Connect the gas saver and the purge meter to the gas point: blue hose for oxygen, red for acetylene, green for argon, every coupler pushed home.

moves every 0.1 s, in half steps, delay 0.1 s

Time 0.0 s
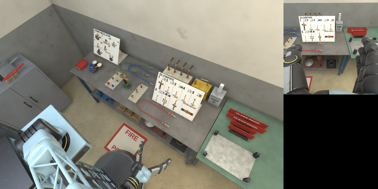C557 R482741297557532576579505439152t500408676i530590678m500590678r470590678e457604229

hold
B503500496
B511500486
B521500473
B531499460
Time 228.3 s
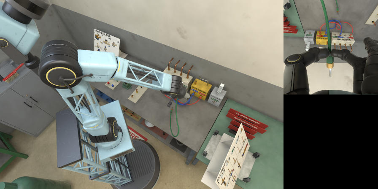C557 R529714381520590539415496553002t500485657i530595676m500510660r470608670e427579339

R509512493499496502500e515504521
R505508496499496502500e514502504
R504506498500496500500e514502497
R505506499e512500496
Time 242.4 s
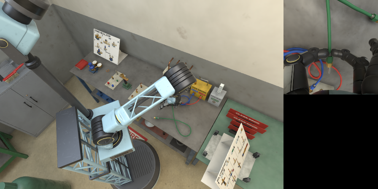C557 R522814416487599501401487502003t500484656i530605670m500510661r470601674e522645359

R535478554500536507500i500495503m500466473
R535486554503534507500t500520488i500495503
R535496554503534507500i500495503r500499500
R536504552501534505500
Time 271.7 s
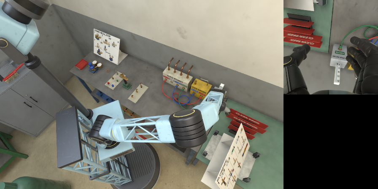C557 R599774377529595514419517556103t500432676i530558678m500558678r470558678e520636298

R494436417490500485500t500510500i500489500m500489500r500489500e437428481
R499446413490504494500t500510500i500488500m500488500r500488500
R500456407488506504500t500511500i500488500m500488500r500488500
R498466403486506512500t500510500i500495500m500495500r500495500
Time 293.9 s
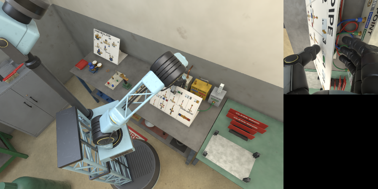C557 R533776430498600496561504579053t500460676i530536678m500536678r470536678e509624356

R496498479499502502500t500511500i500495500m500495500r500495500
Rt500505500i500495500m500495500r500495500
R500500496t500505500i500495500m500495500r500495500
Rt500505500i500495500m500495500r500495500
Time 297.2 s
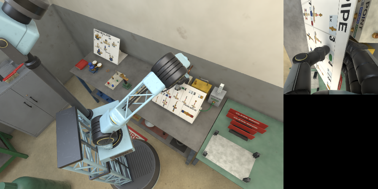C557 R541775434501600502561498579000t500486674i530508677m500507678r470508677e510625355

R489504496501500498500t500518492i500489495m500488494r500489495
R486504489500498500500t500513495i500491496m500491495r500492496
R482504483499498502500t500508498i500494498m500493497r500495498
R482504480499498502500t500504499i500496498m500495497r500497498
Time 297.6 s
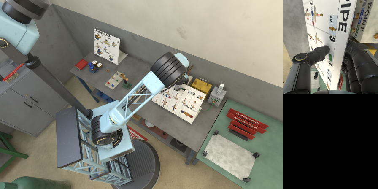C557 R539775433501600501561498579000t500486674i530508677m500508678r470508677e509624355

R481502481497498501500t500503499i500496498m500496498r500498499
R483502483496498502500t500502500
R487502487t500501500
R492502490499498502500r500498499
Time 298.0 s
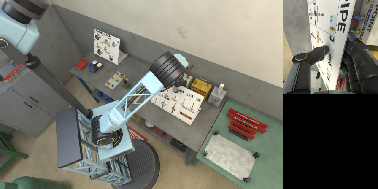C557 R535776429500600499560501580000t500485675i530509678m500508678r470508677e509623354

R493502491t500501500i500497498
Ri500497499m500497499r500499500
Rt500501500
hold
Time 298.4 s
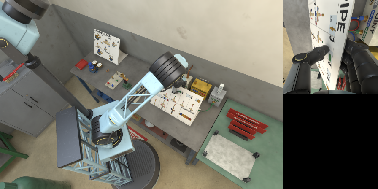C557 R534776427499600498559502580001t500484675i530509678m500508678r470509677e508623353

hold
R498502499500496500500t500501500i500497499
R498502499500494500500
hold
hold
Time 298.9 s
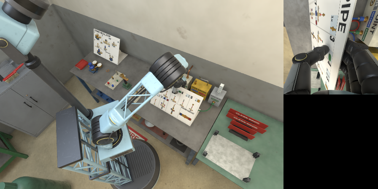C557 R534776427499600498557502582003t500483675i530510678m500509678r470509677e508623353

Ri500498499m500498499
Rt500501500i500499500m500499500r500500499
Rt500499500i500501500m500501500r500501500
hold
Rt500499500i500501500m500501500r500501500
Rt500498500i500501500m500501500r500502500
Ri500501500m500502500
Rt500498500
Ri500501500r500501500
Rt500495500i500506500m500505500r500506501
Rt500491501i500511500m500512500r500511501
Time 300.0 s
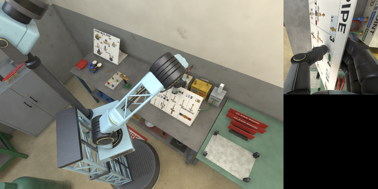C557 R534776427499600498557502582009t500480675i530513678m500512678r470512677e509623353

Rt500488501i500513500m500514500r500514501
Rt500488500i500513500m500514500r500514500
Rt500488500i500513500m500513500r500513500
Rt500492500
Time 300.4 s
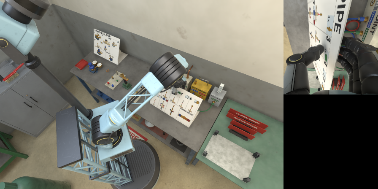C557 R534776427499600498557502582039t500466676i530529678m500529678r470529678e509623353

Rt500496500i500505500
Rt500500499
Rt500501500
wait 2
R507480509497500501500t500497500i500504500m500504500r500504500
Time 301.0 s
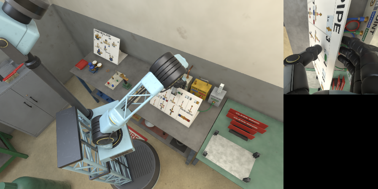C557 R534776427499600498557502582047t500464676i530533678m500534678r470533678e509623353

R516460516495500504500t500494500i500507500m500507500r500507500
R523446523494500506500t500494500
R532444521492500505500r500504500e505506496
R542452516493500503500
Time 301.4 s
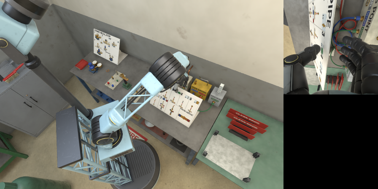C557 R539766431496600494557507582058t500458676i530540678m500540678r470540678e508622353

R554464504495500504500
R568476492
R580482483497502501500
R590486479497502501500
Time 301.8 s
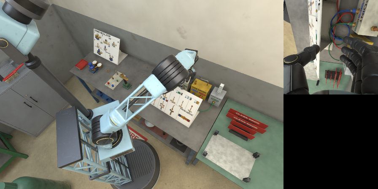C557 R550760431494600492557510582059t500458676i530540678m500540678r470540678e511625351

R594486479496502502500
R595486478e531538491
R591486477497502501500e529536490
R582486479
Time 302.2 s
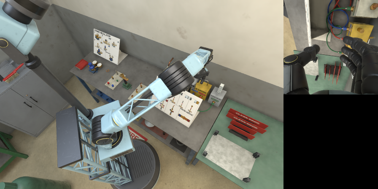C557 R570757426492599490558513580059t500458676i530540678m500540678r470540678e517632350

R573488483498502499500
R559492487
R547494488
R526496492500500500500
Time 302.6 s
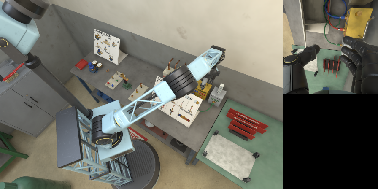C557 R586755422492599489559514580059t500458676i530540678m500540678r470540678e522640350

hold
R500498500498500499500
hold
R500500500
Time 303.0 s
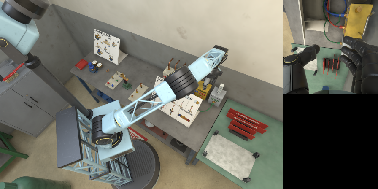C557 R587754422492599488559514579059t500458676i530540678m500540678r470540678e522640350

R498504499t500502500i500498500m500498500r500498500
R497522493498504503500t500505500i500495500m500495500r500495500
R494546487495508504500t500508500i500491500m500491500r500491500
R490570482494510506500t500511500i500489500m500489500r500489500
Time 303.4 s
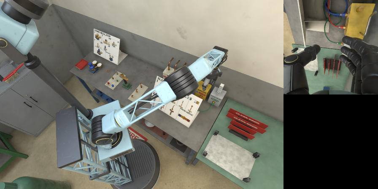C557 R587759420489599487561517577051t500461676i530536678m500536678r470536678e523643351

R486582477493512508500t500504500i500498500m500498500r500498500e521544503
R485590475493512508500t500509498i500495499m500495499r500495499e524550503
R484592476494512506500t500501500i500498500m500498500r500498500e523550504
R481592477494510506500t500504500i500495500m500495500r500495500e520548505
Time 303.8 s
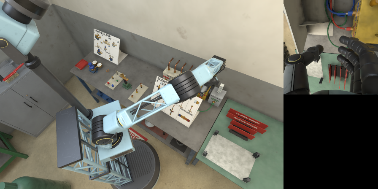C557 R584776416483597484566523572038t500469675i530530678m500530678r470530678e527650352

R479592476494510506500t500506499i500497499m500497499r500497499e520550505
R482590480497508505500t500520494i500490497m500490497r500490497e517548506
R481588481498506503500t500500501i500499500m500499500r500499500e515546502
R483576483499504502500t500503500i500498500m500498500r500498500e515542502
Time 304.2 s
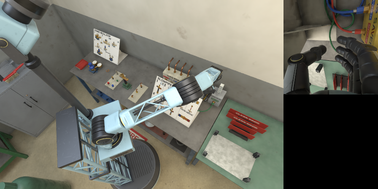C557 R579798411478596481570529566019t500480673i530522676m500523676r470522676e532664353

R485564486499504502500t500492503i500503502m500503502r500503502e511534502
R488548488e508526502
R491538492e506520501
R496520495500500500500e503510499
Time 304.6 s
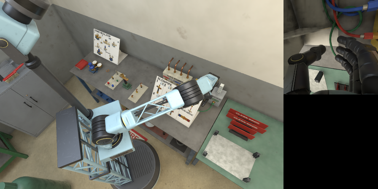C557 R576809408476595481570530564028t500474675i530525678m500525678r470525678e534669353

Re502504501
hold
hold
R493520496
R489540491
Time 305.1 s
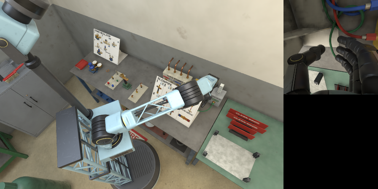C557 R576810408476595481571530564030t500473676i530525678m500525678r470525678e534671353

R486554489
R487552490
R489544491e507526497
R489536491
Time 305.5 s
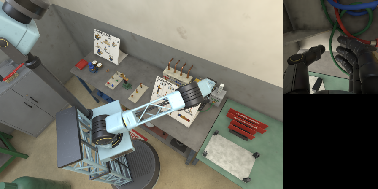C557 R573821406476595481571530564030t500473676i530526678m500525678r470525678e536676353

R494524494
hold
hold
Rt500502500i500498500m500498500r500497500
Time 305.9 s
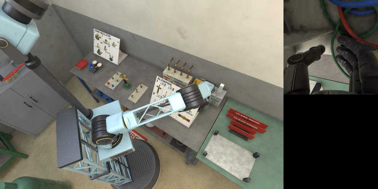C557 R572824405477596482571529564030t500473676i530525678m500525678r470526678e536678353

Rt500505500i500495500m500495500r500494500
Ri500495500m500495500
Rt500505500i500495500m500495500r500494500
Rt500505500i500495500m500495500r500494500
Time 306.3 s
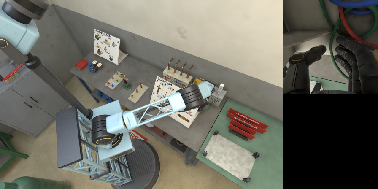C557 R572825405476596482571529564023t500476676i530521678m500522678r470522678e536678353

Rt500505500i500495500m500495500r500494500
Rt500505500i500495500m500494500r500494500
Rt500505500i500495500m500494500r500494499
Rt500505500i500494500m500494500r500493499
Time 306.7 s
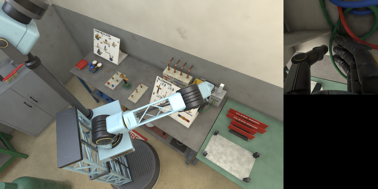C557 R572825405476595482571530564011t500482676i530516678m500516678r470516679e536678353

Rt500505500i500494500m500494500
Rt500506499i500493499m500494499r500494499
Rt500501499i500492499m500493499r500493499
Ri500492499m500497499r500498499
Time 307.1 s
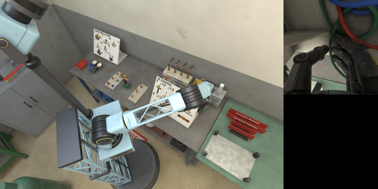C557 R572825405476595482571530564006t500483677i530513679m500512679r470513679e536678353

Ri500492499
Rt500505498i500497498m500496498r500496498
Rt500508497i500496497m500495498r500494498
Rt500511497i500495497m500493498r500493498
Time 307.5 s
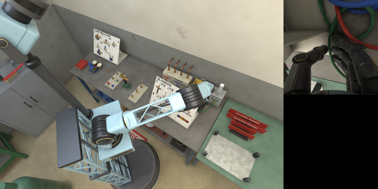C557 R572825405476595481570530564006t500482677i530508679m500510679r470513679e536678353

Rt500511496m500493497
Rr500493498
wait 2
R500484504498504499500
R502470508498506499500
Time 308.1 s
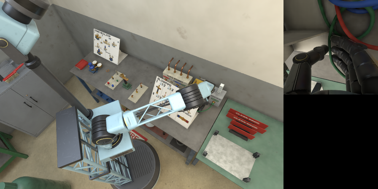C557 R572824405476595481571531563005t500482677i530508678m500511679r470511679e536677354

R502458513498508499500
R504454512498510499500
R507452511497510501500
R510452511498510503500
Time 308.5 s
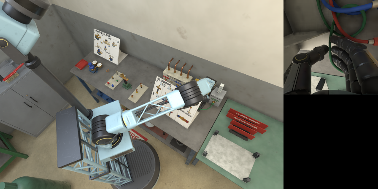C557 R573814408475595481575531558005t500483676i530504677m500511679r470511679e534672355

R513452510499512506500
R514454508499512509500e502500489
R516452508501510510500e504504486
R518454509504508509500
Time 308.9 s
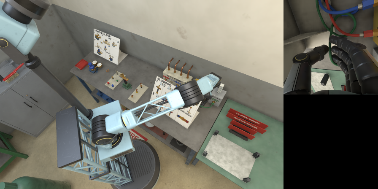C557 R576806410469594483577535553005t500483676i530504677m500511679r470513679e534671354

R520456510509508505500
R520458510512506503500
R517466510514504499500
R513478513514502497500
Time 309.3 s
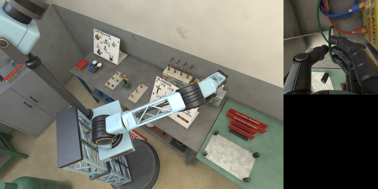C557 R580797412465593491578534552006t500483676i530504677m500512679r470516681e535670350

R505488510509500496500
hold
R499494502
hold
R500492500
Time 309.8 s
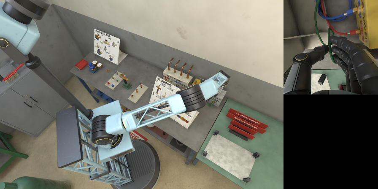C557 R582796413466594497578530554006t500483676i530504677m500512679r470515681e535669346

R512488500505504496500
R525482501512506496500
R534476497516506496500
R537478497519506495500
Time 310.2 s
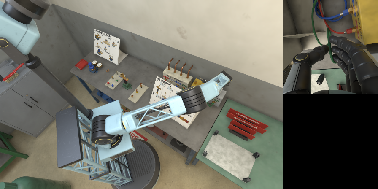C557 R585794413467594503580526554006t500483676i530504677m500512679r470514680e536669344

R533488496518504497500
R522500495514500497500
R505516491508496498500
R489526491503492499500
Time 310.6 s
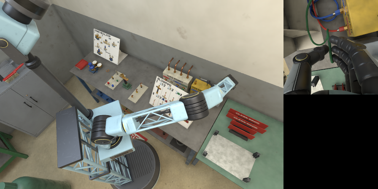C557 R591793412469594515581518556005t500483676i530504677m500512679r470511679e537671336

R480532490498490499500e505514499
R477534491494490499500e504514505
R478532494494490499500e502510508
R480528495496492500500e501506510
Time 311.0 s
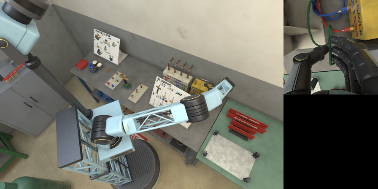C557 R587800411468594511577519561005t500483676i530504677m500512679r470508678e538674335

R488518497
R497508498498498499500
hold
hold
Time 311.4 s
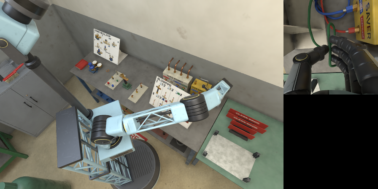C557 R585803410468594509575520563005t500483676i530504677m500512679r470507678e538674336

R509492505505512496500
R515484509511524490500
R518478509514528485500
R519478511515530483500
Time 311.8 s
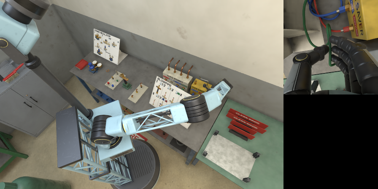C557 R587801411474595517583513555005t500483676i530504677m500512679r470507678e538672333

R521478512515532483500
R521478512515532483500
R519478511513532482500
R519478511511532481500
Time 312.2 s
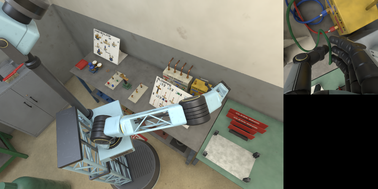C557 R593796415493594532595496532005t500483676i530504677m500512679r470508678e534660326

R521478512510532480500
R519482511507532481500
R517486510506530483500
R514486508504524486500
